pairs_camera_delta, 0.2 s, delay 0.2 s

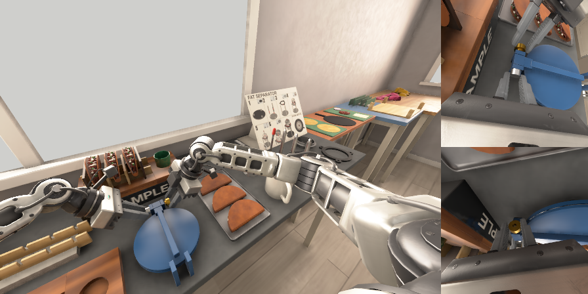R -157 167 514, -52 77 37, 54 63 -56, 25. L -231 195 477, 63 44 64, 55 33 -77, 21. Base. Head -32 30. Camera 444, 0 -87 -50

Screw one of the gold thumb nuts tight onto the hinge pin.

R: position x=-2 y=-2 z=+2 rotation rx=-18.0 ry=+5.6 rz=-10.6 grip=-10 | L: position x=+0 y=+0 z=+0 rotation rx=+17.5 ry=-6.1 rz=+10.0 grip=+5 | base forward=+0 left=+0 turn_left=+0.0 | head pan=+0.1 tilt=+0.0
